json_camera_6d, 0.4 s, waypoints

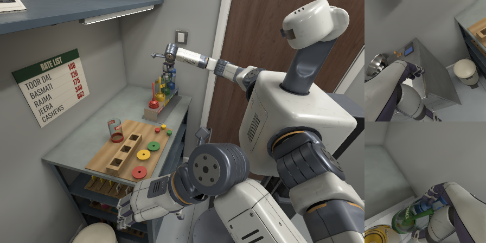R -113 -314 1240, -7 79 61, -19 -61 77, 65, tips 15 6 124, 24 85 125, 6 85 125, -10 42 56, -22 42 51. L -62 200 397, -7 79 61, 99 11 -2, 96, tips 15 12 123, 21 -106 124, 4 -106 125, -13 -107 122, -28 -104 102. Base. Camera 1589, 7 -79 -61
{"right": {"position": [-0.113, -0.314, 1.240], "rotation": [-0.979, 0.060, -0.194, -0.189, -0.610, 0.769], "gripper": 0.065, "thumb": [0.015, 0.006, 0.124], "index": [0.024, 0.085, 0.125], "middle": [0.006, 0.085, 0.125], "ring": [-0.010, 0.042, 0.056], "little": [-0.022, 0.042, 0.051]}, "left": {"position": [-0.062, 0.200, 0.397], "rotation": [0.084, -0.603, 0.793, 0.994, 0.107, -0.024], "gripper": 0.096, "thumb": [0.015, 0.012, 0.123], "index": [0.021, -0.106, 0.124], "middle": [0.004, -0.106, 0.125], "ring": [-0.013, -0.107, 0.122], "little": [-0.028, -0.104, 0.102]}, "base": [0.000, 0.000, 0.000]}

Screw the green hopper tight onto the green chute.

{"right": {"position": [-0.112, -0.313, 1.240], "rotation": [-0.716, 0.385, -0.582, -0.694, -0.477, 0.539], "gripper": 0.075, "thumb": [0.014, 0.002, 0.124], "index": [0.024, 0.092, 0.125], "middle": [0.006, 0.092, 0.125], "ring": [-0.010, 0.040, 0.062], "little": [-0.021, 0.039, 0.057]}, "left": {"position": [-0.062, 0.200, 0.397], "rotation": [0.084, -0.603, 0.793, 0.994, 0.108, -0.024], "gripper": 0.096, "thumb": [0.015, 0.012, 0.123], "index": [0.021, -0.106, 0.124], "middle": [0.004, -0.106, 0.125], "ring": [-0.013, -0.107, 0.122], "little": [-0.028, -0.104, 0.102]}, "base": [0.000, 0.000, 0.000]}
